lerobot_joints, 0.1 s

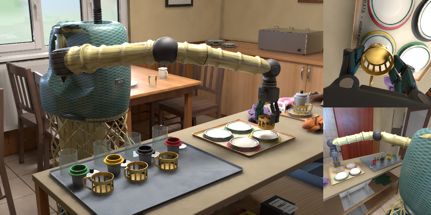R joints 101 -13 63 48 -62 -77 156, 856 300 101, 0 0 -100, -98 18 0, 74. Torso joints 619. Base. Camera 1636 -1311 669, -63 72 -29, 75 66 -1
{"j1.pos": 101.1, "j2.pos": -13.3, "j3.pos": 63.4, "j4.pos": 48.1, "j5.pos": -61.9, "j6.pos": -76.8, "j7.pos": 156.1, "grip.pos": 66, "t1.pos": 618.8, "forward.pos": 0.0, "left.pos": 0.0, "turn_left.pos": 0.0}

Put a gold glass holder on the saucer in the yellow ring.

{"j1.pos": 101.0, "j2.pos": -13.3, "j3.pos": 63.3, "j4.pos": 48.3, "j5.pos": -61.9, "j6.pos": -76.5, "j7.pos": 156.0, "grip.pos": 63, "t1.pos": 618.7, "forward.pos": 0.0, "left.pos": 0.0, "turn_left.pos": 0.0}
